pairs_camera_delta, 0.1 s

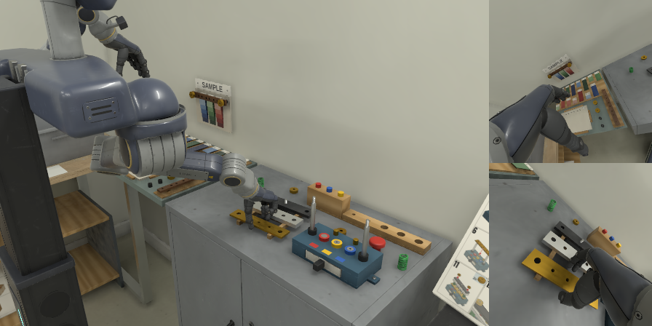R 41 167 1185, 3 91 41, 66 -33 68, 50, tips 15 14 125, 24 80 126, 6 79 125, -10 40 66, -21 39 59. L -347 -265 1255, 2 92 39, -54 34 -77, 96, tips 15 12 123, 21 -106 124, 4 -106 125, -13 -107 122, -28 -104 102. Base. Camera 1555, -2 -92 -40

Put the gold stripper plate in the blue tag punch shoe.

R: position x=+0 y=+4 z=+2 rotation rx=-0.3 ry=-0.3 rz=+0.7 grip=+1 thumb thumb_x=+0 thumb_y=+0 thumb_z=+0 index index_x=+0 index_y=+0 index_z=+0 middle middle_x=+0 middle_y=+1 middle_z=+0 little little_x=-1 little_y=+0 little_z=+0 | L: position x=+1 y=+0 z=+1 | base forward=+0 left=+0 turn_left=+0.0
